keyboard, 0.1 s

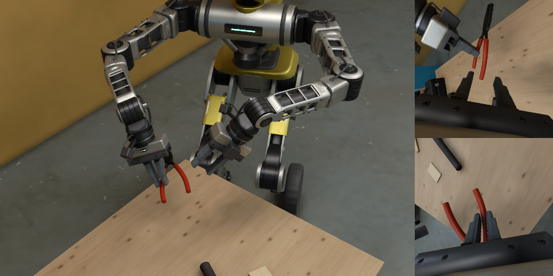R -142 1026 1152, 32 91 -25, -94 35 6, 12. L -29 966 1141, -67 74 -8, 71 67 20, 42. Camera 1174, -1 61 79, 100 2 0

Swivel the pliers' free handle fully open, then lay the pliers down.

R> r2 w2 e1 x12 L> a2 f2 j1
